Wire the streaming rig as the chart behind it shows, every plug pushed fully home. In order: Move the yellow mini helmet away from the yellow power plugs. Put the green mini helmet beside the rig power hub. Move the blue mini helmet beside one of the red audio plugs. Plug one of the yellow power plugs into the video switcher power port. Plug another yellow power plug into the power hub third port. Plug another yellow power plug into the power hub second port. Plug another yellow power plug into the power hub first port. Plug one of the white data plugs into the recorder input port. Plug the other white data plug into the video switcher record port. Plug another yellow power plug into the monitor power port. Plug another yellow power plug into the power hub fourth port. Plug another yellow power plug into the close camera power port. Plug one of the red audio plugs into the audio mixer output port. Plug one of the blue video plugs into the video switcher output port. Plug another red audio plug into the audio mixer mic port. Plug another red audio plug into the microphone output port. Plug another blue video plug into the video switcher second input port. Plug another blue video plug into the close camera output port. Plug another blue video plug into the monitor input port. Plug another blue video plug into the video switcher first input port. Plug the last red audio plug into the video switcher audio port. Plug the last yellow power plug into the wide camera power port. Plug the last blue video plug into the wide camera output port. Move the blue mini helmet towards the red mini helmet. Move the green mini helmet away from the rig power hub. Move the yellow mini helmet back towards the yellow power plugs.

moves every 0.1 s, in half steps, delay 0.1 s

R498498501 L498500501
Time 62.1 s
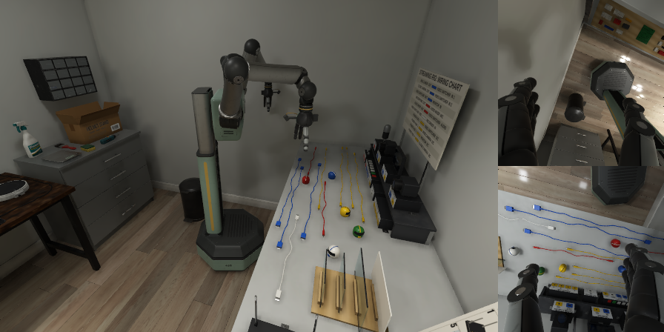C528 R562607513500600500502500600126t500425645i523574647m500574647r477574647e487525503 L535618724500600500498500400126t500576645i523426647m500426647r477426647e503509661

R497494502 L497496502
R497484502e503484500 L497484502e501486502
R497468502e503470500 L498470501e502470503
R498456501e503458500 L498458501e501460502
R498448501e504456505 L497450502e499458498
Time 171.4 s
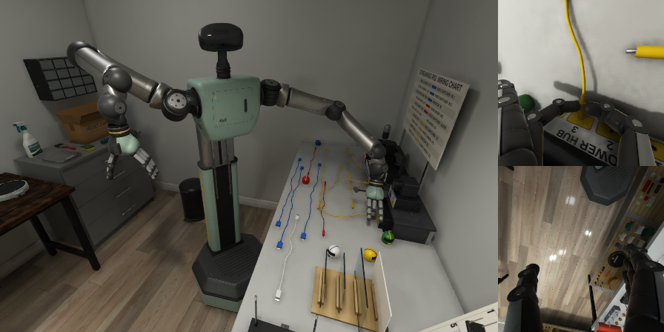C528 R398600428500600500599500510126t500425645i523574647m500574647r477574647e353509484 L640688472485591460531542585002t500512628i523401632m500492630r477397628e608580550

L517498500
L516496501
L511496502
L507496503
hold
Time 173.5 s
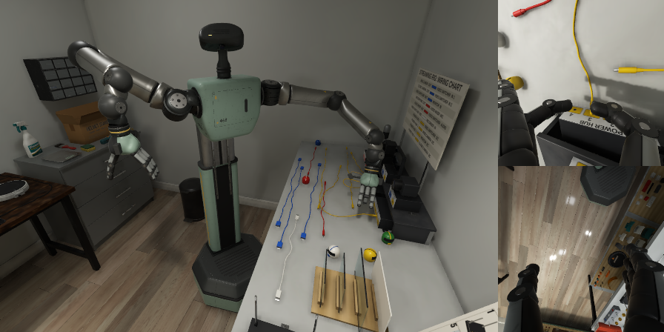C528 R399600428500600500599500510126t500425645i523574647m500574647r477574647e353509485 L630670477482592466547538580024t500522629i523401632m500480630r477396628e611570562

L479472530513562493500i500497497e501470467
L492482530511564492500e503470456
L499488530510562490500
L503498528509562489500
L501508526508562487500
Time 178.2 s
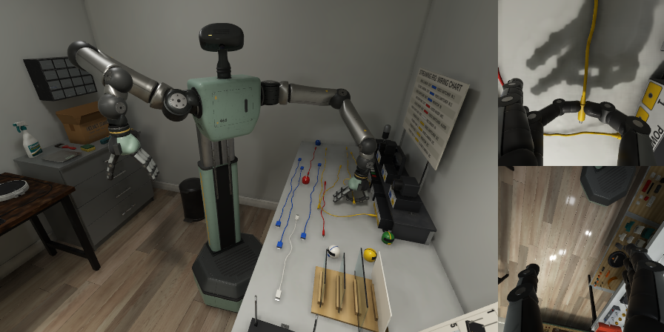C528 R399600428500600500599500510126t500425645i523574647m500574647r477574647e353509485 L628683496495600502595505468002t500513627i523412640m500493630r477413641e611565552

Li500506503
Li500506503r500501500
hold
L498494501498498501500i500504502r500500499
L495474496500494503500i500502501r500503501
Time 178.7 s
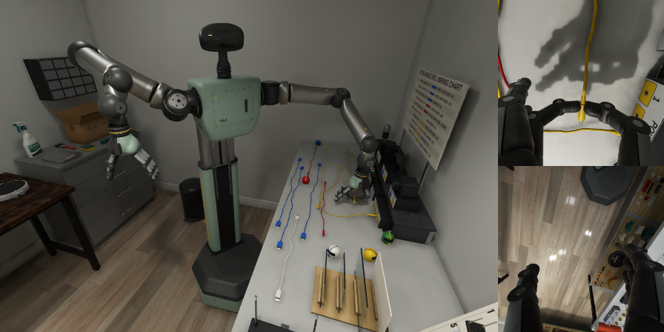C528 R399600428500600500599500510126t500425645i523574647m500574647r477574647e353509485 L628682496495600502595505469002t500513627i523420644m500493630r477415642e611565552

L493454493501486504500r500505502
L493454493502472506500r500506503
L495466496501458509500
L498474497501452512500
L498480497501454512500e502496499
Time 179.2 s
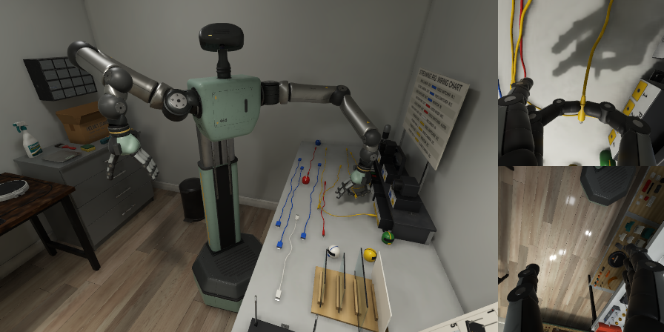C528 R399600428500600500599500510126t500425645i523574647m500574647r477574647e353509485 L627673495490599501599510489002t500513627i523422645m500493630r477421644e611562554

L499482496499452513500
L499484496498452511500
L499486498498452511500
L501486494495454511500
L503492490493454510500
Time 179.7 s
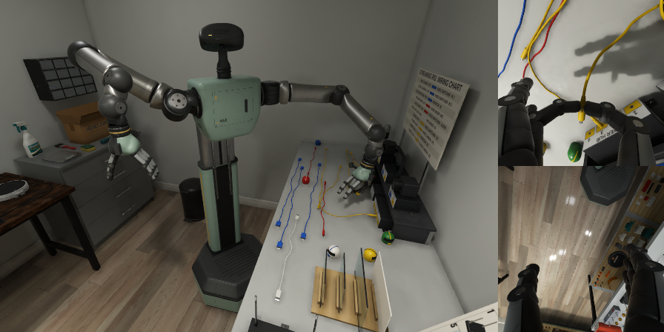C528 R399600428500600500599500510126t500425645i523574647m500574647r477574647e353509485 L627668493480598493592521533002t500513627i523422645m500493630r477422645e611562558

L505502489493452510500
L507510490493452507500
L508516494493454507500
L508520494490454507500
L511524495489452505500
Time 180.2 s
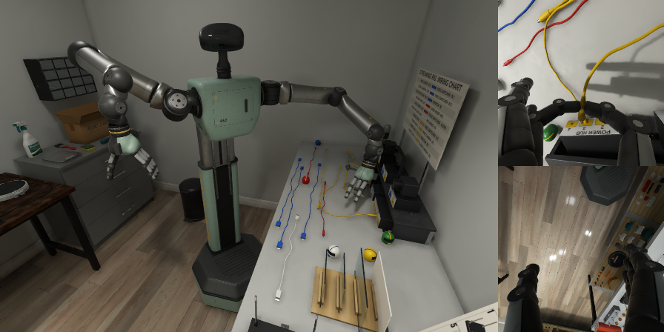C528 R399600428500600500599500510126t500425645i523574647m500574647r477574647e353509485 L628670490477595477566532568002t500513627i523422645m500493630r477422645e611566565

L513528493489454505500
L515536494489458505500
L521548492492470503500
L526556491496484501500
L523548491497492500500e498522467
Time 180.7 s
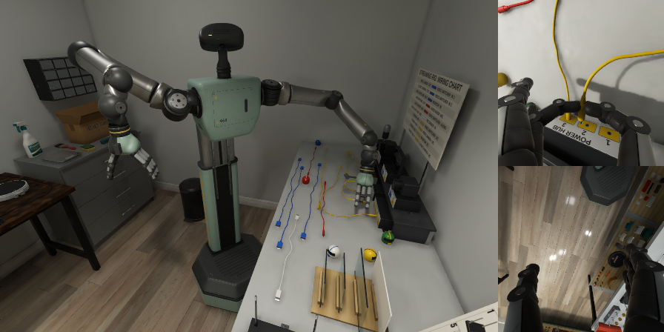C528 R399600428500600500599500510126t500425645i523574647m500574647r477574647e353509485 L633679487484591462533542585002t500513627i523422645m500493630r477422645e610572570

L516532496499498498500
L509514499
L501504502
hold
L498498501
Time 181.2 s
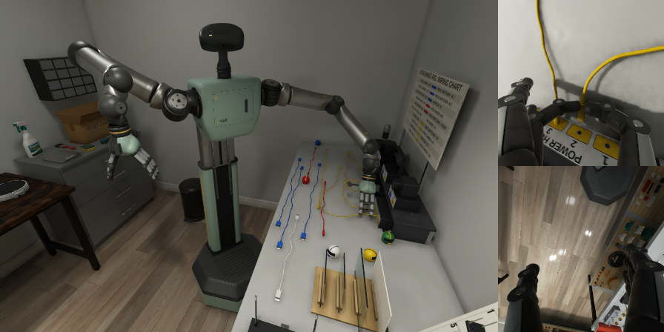C528 R399600428500600500599500510126t500425645i523574647m500574647r477574647e353509485 L637688485485590460530543585002t500513627i523422645m500493630r477422645e610576564

Lt500481486i500494497r500493497
Li500482489r500482489
Li500479486r500479486
Li500480486r500481486
hold
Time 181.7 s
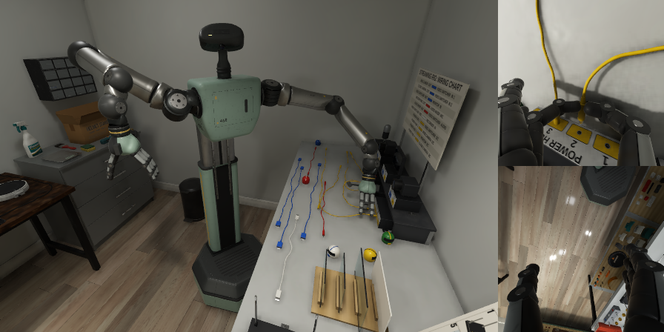C528 R399600428500600500599500510126t500425645i523574647m500574647r477574647e353509485 L637688485485591460530543585002t500513627i523408637m500493630r477408637e610576564

hold
hold
hold
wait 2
L511496495
L521496492502498499500
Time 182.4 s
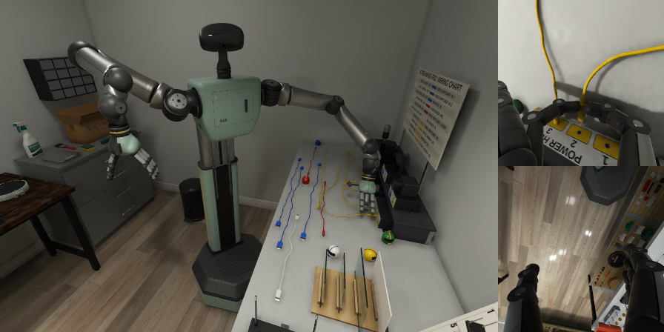C528 R399600428500600500599500510126t500425645i523574647m500574647r477574647e353509485 L637688485485591460530543585002t500513627i523396628m500493630r477397628e610576564

L520498493
L511498495
L506498498
L504498499
L504498499
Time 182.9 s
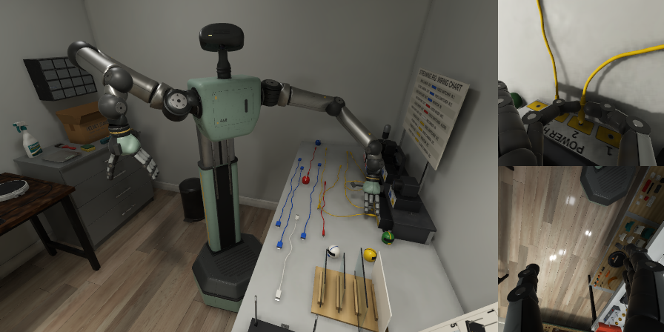C528 R399600428500600500599500510126t500425645i523574647m500574647r477574647e353509485 L641688483486591461530542586002t500513627i523396628m500493630r477397628e609577560

L506498498
L507498500
L510496500
L513496498
L515496497
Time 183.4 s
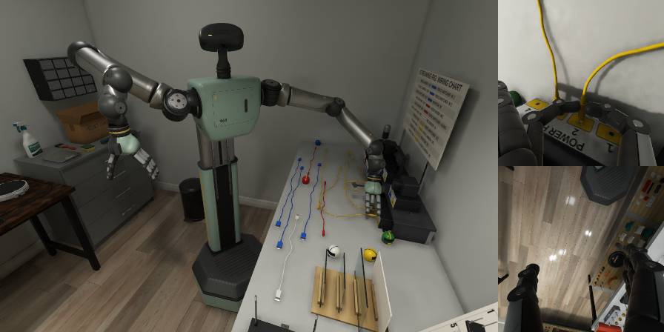C528 R398600428500600500599500510126t500425645i523574647m500574647r477574647e353509485 L643688483486591461530542586002t500513627i523396628m500493630r477397628e609578558

L518496497
L520498498
L522498496
L523498498
hold
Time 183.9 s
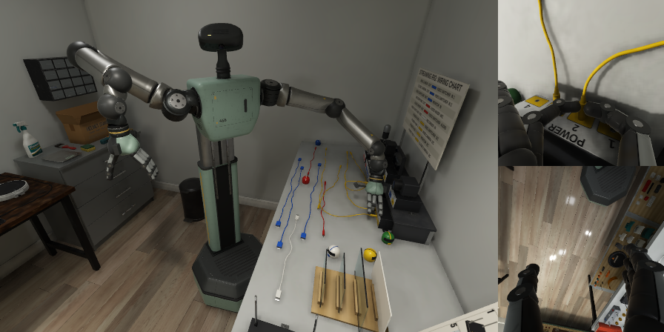C528 R398600428500600500599500510126t500425645i523574647m500574647r477574647e353509484 L644688482485591461530542586002t500513627i523396628m500493630r477396628e609578556

L517496500
L513496501
L508496501
hold
L508496501
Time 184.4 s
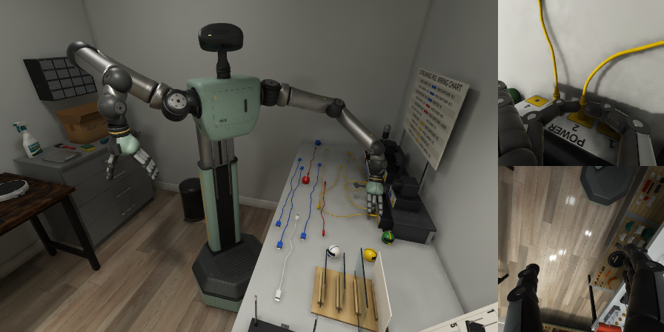C528 R398600427500600500599500510126t500425645i523574647m500574647r477574647e353509484 L644688482486591461530542586002t500513627i523396628m500493630r477396628e609578556

hold
hold
L507498503t500490494m500518488
L504498502t500500499m500501500
Lt500501500
L504500502m500500499
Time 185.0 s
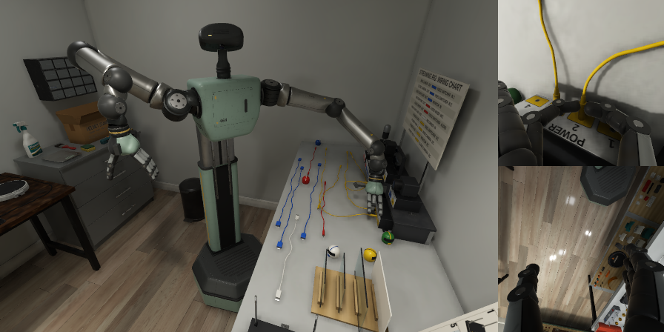C528 R398600428500600500599500510126t500425645i523574647m500574647r477574647e353509484 L644688482486591461530542586005t500514627i523396628m500492631r477396628e609578557

L502500503t500501500m500500499
L498494504t500501500
L490472507t500505500m500496499
L479446508t500509501m500490500
L459432515i500501501r500501501
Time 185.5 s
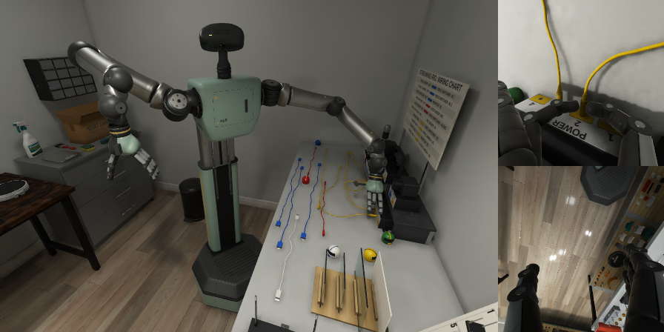C528 R399600427500600500599500510126t500425645i523574647m500574647r477574647e353509485 L644684483486591461530542586010t500517627i523396628m500489630r477396628e610576559

L440430526501498502500t500504502
L438436547503494500500t500501501
L446444569504490499500
L467460588506482501500
L486476601507476500500
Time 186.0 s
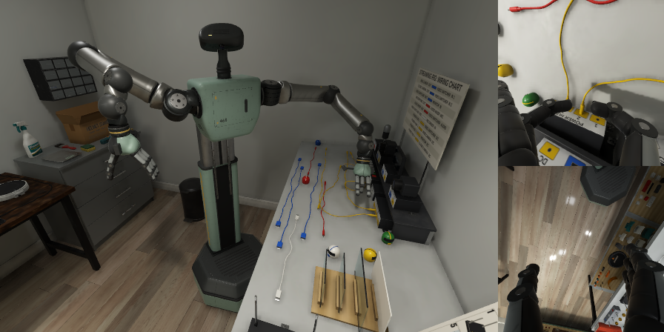C528 R399600428500600500599500510126t500425645i523574647m500574647r477574647e353509485 L630667495490592462525539589024t500522628i523397629m500480631r477397629e609566582

L501486608510472500500
L507490606512468499500
L508492603512464499500
L508492597510464500500
Re498500501 L509494587511468502500e472492547
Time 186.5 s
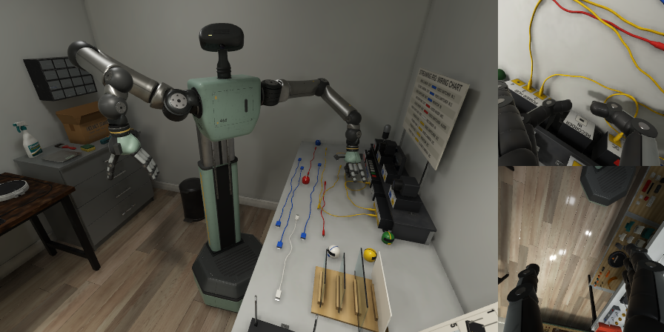C528 R399600428500600500599500510126t500425645i523574647m500574647r477574647e353509484 L631664524501595469496531595024t500522629i523397629m500480631r477397629e600560604

L507496571508474501500
L505498538506486501500
L501500514
hold
L497498500500500500500
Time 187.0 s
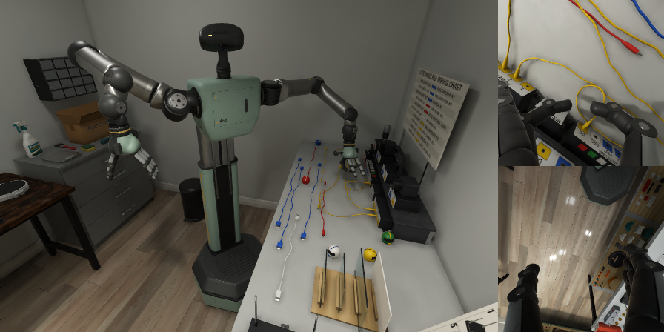C528 R399600428500600500599500510126t500425645i523574647m500574647r477574647e353509484 L633663536504597475481525595024t500522629i523397629m500480631r477397629e595559612

hold
B495506500
B486516500
B477527500
B470536499
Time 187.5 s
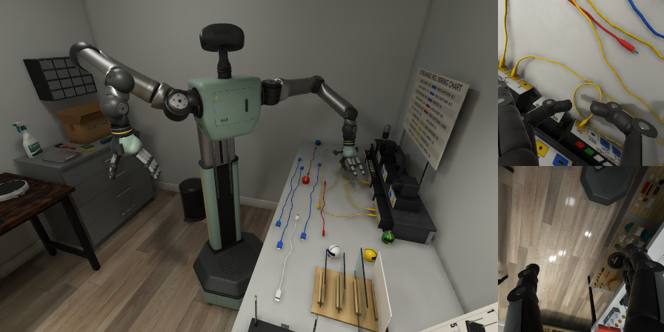C528 R400601432500600501599499510126t500425645i523574647m500574647r477574647e354509488 L634663540505597476481525595024t500522629i523397629m500480631r477397629e597559615

B465542499
B463545500
B465543500
B469537500
B475529500
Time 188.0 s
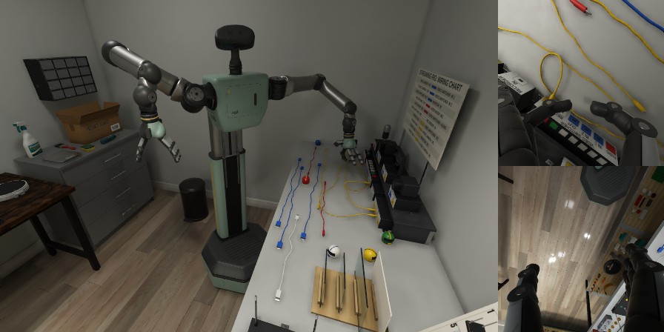C528 R411599463500600500600500510126t500425645i523574647m500574647r477574647e364509516 L646664571504597475481526595024t500522629i523397629m500480631r477397629e606559643

B483519500
B492509500
hold
hold
hold
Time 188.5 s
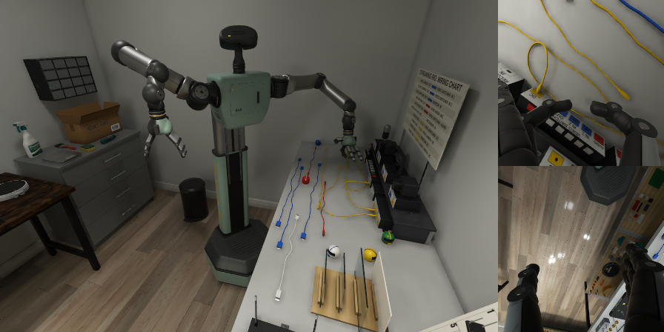C528 R413600471500600500600500510126t500425645i523574647m500574647r477574647e368509527 L648663579504597475481525595024t500522629i523397629m500480631r477397629e610559654

hold
hold
hold
hold
L499498498
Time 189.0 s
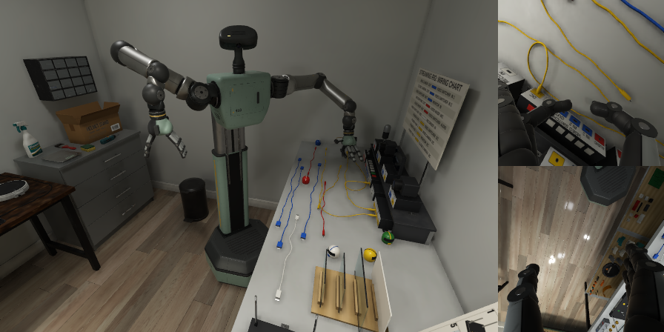C528 R413600471500600500600500510126t500425645i523574647m500574647r477574647e368509527 L648663579504597475481525595024t500522629i523397629m500480631r477397629e610559654

hold
L498498504
L501498526503490500500
L506496553506478501500
L508496576510470503500
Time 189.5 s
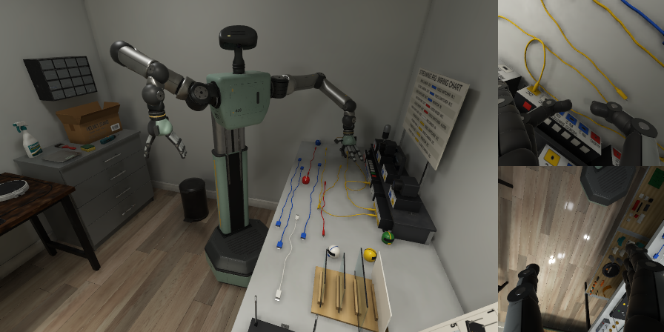C528 R413600470500600500600500510126t500425645i523574647m500574647r477574647e368509527 L649663582505597477476524594024t500522629i523397629m500480631r477397629e610558655

L509496587511466505500
L511496593512462506500
L510496596513460508500
L508498597513460508500e483498517
L507498599515460507500e483502517
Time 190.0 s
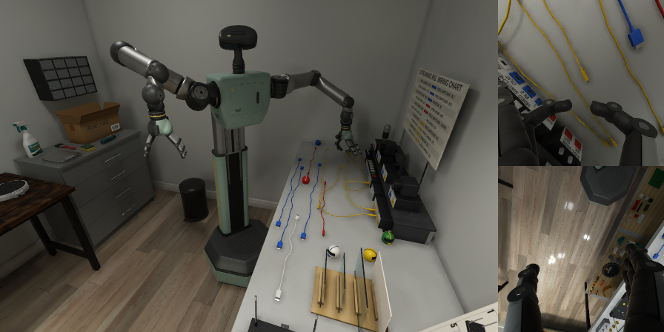C528 R413600470500600500600500510126t500425645i523574647m500574647r477574647e368509527 L652663607505599490444512582024t500522629i523397629m500480631r477397629e604556662

L508496600514460509500
L508498597513460511500
L510498599511458512500
L508500597509460513500
L510506596509462513500
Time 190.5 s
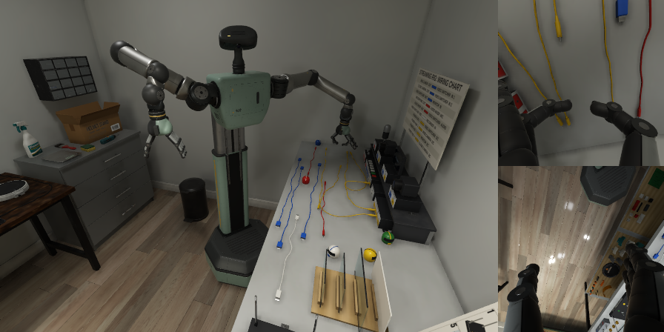C528 R413600470500600500600500510126t500425645i523574647m500574647r477574647e368509527 L655663634496600502417496555024t500522629i523397629m500480631r477397629e601555665

L512516592508462511500
L509528577506472508500
L508540563504486505500
L508540541
L504534526502498499500
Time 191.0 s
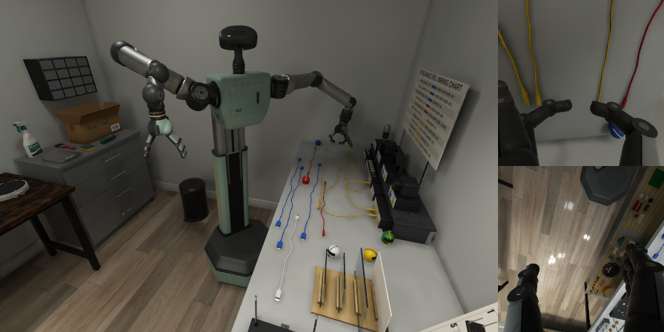C528 R413600470500600500600500510126t500425645i523574647m500574647r477574647e368509527 L658671656486599504407486532024t500522629i523397629m500480631r477397629e605557660

L499520513
L498506504
hold
hold
hold
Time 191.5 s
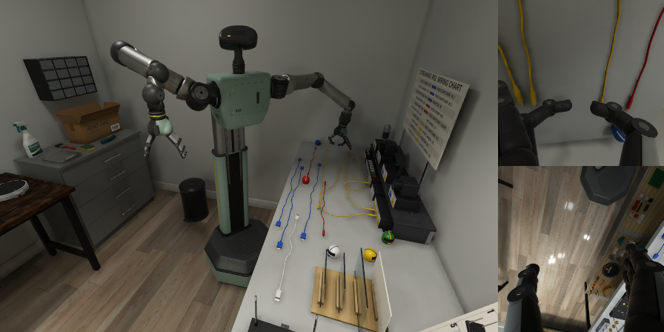C528 R413600470500600500600500510126t500425645i523574647m500574647r477574647e368509527 L658675658487599505406486532024t500522629i523397629m500480631r477397629e607558658

hold
L497518502
L497538502
L497542502
L498538501
L500530503
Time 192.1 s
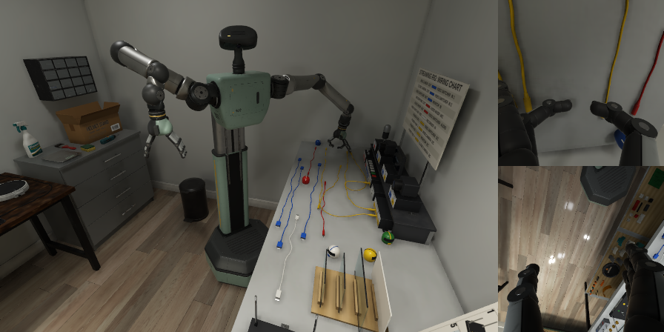C528 R413600470500600500600500510126t500425645i523574647m500574647r477574647e368509527 L658682659486599505406486532024t500522629i523397629m500480631r477397629e610560654

L497522502
L482510506
L467500512e486482522
L456498517e481476528
L451498518
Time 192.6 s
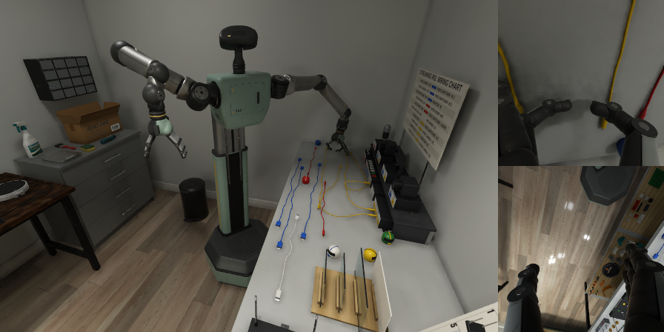C528 R414600470500600500600500510126t500425645i523574647m500574647r477574647e368509527 L655688660486599505406486532024t500522629i523397629m500480631r477397629e610561654

L456498514
L468496511
L488482504
L510466493
L532466482500496500500
